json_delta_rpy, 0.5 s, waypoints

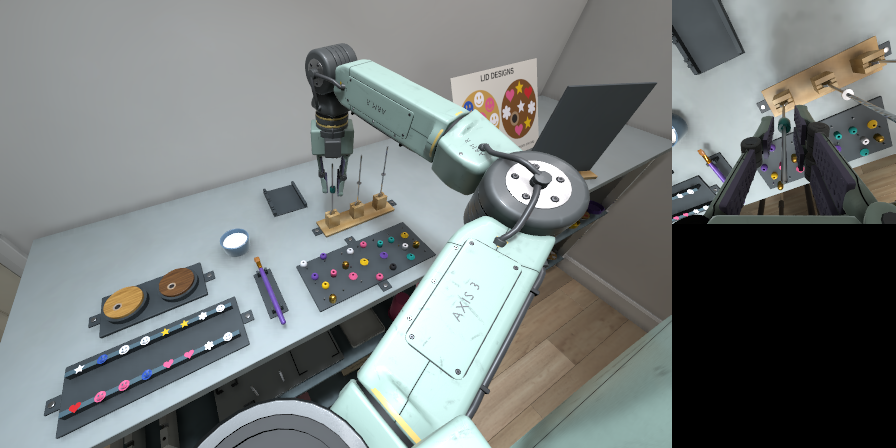R 692 -271 135, 0 0 -100, -42 -91 0, 22. Base. Head -28 45. Camera 228 -38 524, 63 -33 -71, -46 -89 0

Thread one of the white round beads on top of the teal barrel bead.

{"arm": {"position": {"x": -36.8, "y": 11.7, "z": 7.0}, "rotation": {"roll": -0.1, "pitch": -0.1, "yaw": -4.7}}, "base": {"forward": 0.0, "left": 0.2, "turn_left": 0.0}}
